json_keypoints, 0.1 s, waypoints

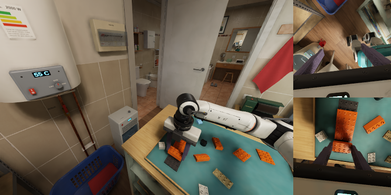R 370 -249 66, 0 0 -100, -85 -53 0, 62. L 232 292 324, 0 0 -100, 0 -100 0, 128. Base. Head -20 29. Camera 156 -31 500, 83 -29 -48, -34 -94 0
{"right": {"points": [369.8, -249.0, 185.6, 404.6, -227.5, 65.5, 334.5, -270.8, 65.7]}, "left": {"points": [231.5, 292.2, 444.3, 231.6, 218.3, 324.3, 231.6, 366.3, 324.3]}, "base": [0.0, 0.0, 0.000], "head": [-0.342, 0.499]}

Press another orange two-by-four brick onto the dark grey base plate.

{"right": {"points": [369.9, -250.5, 172.5, 398.8, -231.7, 52.4, 340.4, -269.2, 52.6]}, "left": {"points": [231.4, 292.2, 443.9, 231.5, 218.2, 323.9, 231.4, 366.2, 323.8]}, "base": [-0.7, 0.0, 0.001], "head": [-0.324, 0.499]}
